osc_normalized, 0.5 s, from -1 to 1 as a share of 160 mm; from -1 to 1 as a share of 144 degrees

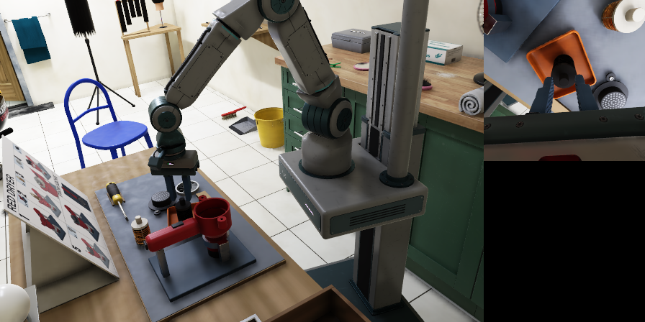R 501 83 104, 0 -1 -100, 91 -41 1, 30. Base. Camera 514 949 647, -18 -86 -48, -96 25 -9

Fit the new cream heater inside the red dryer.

[0.470, 0.132, 0.168, -0.003, 0.002, 0.006, 0.46, 0.000, 0.000, 0.000]
